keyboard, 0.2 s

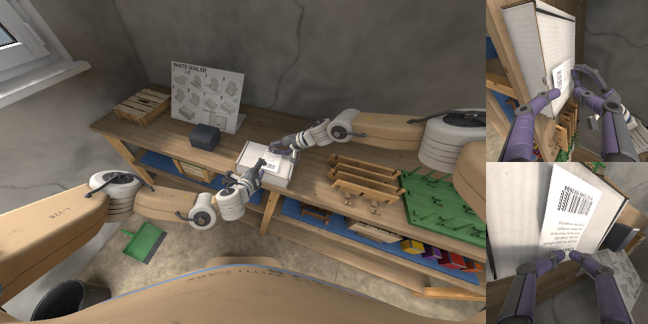R 135 530 473, -51 78 37, -83 -56 3, 5, tips 0 -11 145, 0 11 146. L 75 501 358, 46 42 78, 15 -90 40, 20, tips 0 18 146, 0 -18 146. Base. Head 0 52. Camera 620, 0 79 61, 100 0 0

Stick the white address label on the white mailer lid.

R> a1 s1 z14 L> a24 r11 s1 e2
